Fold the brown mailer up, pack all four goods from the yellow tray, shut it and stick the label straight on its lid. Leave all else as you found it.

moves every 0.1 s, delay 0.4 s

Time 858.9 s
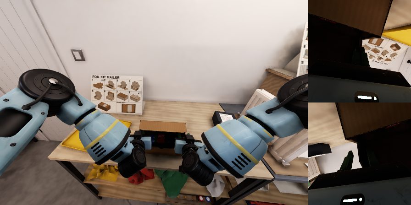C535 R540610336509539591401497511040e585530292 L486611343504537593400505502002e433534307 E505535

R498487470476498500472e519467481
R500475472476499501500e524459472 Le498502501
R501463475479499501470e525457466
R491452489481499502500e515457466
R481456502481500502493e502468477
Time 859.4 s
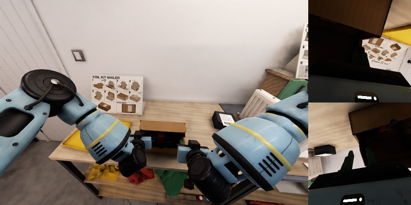C535 R538604320508558581400499510037e592525289 L486612343504537593400504502002e434535307 E505535

R474467520485500502500e489484494
R473480534490500501500e480496508
R476494543494500501500
R479502544
R486512531499500500500
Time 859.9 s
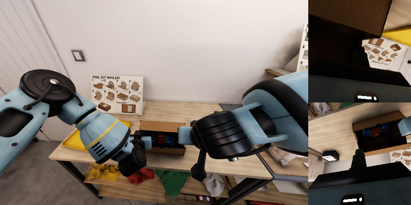C535 R533583313505584554400500510000e600504274 L486612343504537593400504502002e433534307 E505535

R493517516 L499502501498500501518
R498520506
R499519502 L498502501499499501537
R500512500 L498500501
R500505500 L498499498
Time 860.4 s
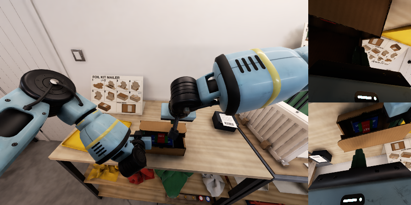C535 R522583331505589546400500510000e589507281 L486612343504537593400504503002e433534307 E505535

L498493484
L498488470498501500500
L497487466492502501500e492484496
Re499498499 L494489469486503503500e484474493
L486493475480504504500e466474488
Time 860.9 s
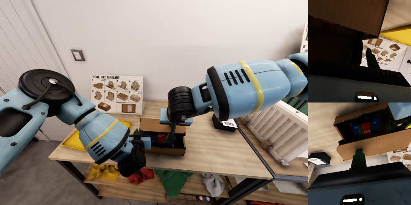C535 R522589332505588547400500510000e587511284 L485611342503538592400503502040e433534307 E505535

L478495483478505503500e444484483
L466496496482503501500e426501478
R500502499 L456499509487501501506e421517472
R500507494 L460501525489501501500e431524470
R499513488 L471503539489500501515e456522478
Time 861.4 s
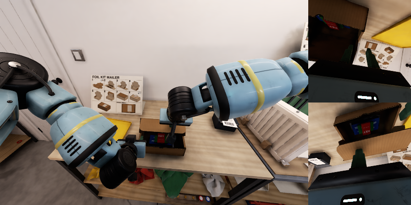C535 R522589332504588547400500510000e587510283 L480605326506559580400500507040e424525304 E505535

R499520484 L487509548489500501500
R499523485 L501510554490500501511
R500523487 L508507558491500501500e526498517
R500524488499500500500 L507509557491500501510e531500519
R500521491 L507509555491501500500e533505519
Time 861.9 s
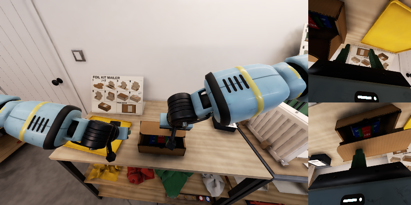C535 R522593329504588547400500509000e587510284 L462607338505578563400500508056e390532291 E505535

R500519493 L509509552491501500511
R500513496 L524507536493500501500
R500505499 L544507516496500501509
R500494503 L556504499
R501486506 L558504489500500501509
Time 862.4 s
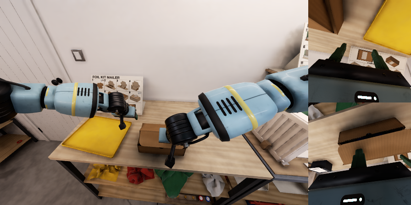C535 R521605322504588547400500509000e585516287 L465611369505588548400501509084e402534299 E505535

R500482508 L558503485e545500507
R501482509e503489494 L557503485500500500504e547501505
R501488507 L547509488
R500494503 L532516492
R499494496 L516524496
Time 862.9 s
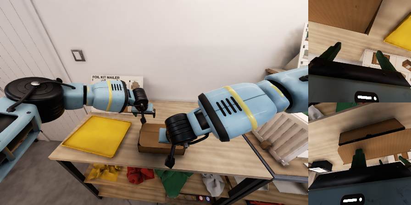C535 R521603323504589546400500509000e585516287 L490614372504590543400500509106e425539307 E505535

R499485489 L505524499
R498483483 L500516500
R498488479 L500506499
R499494485
hold
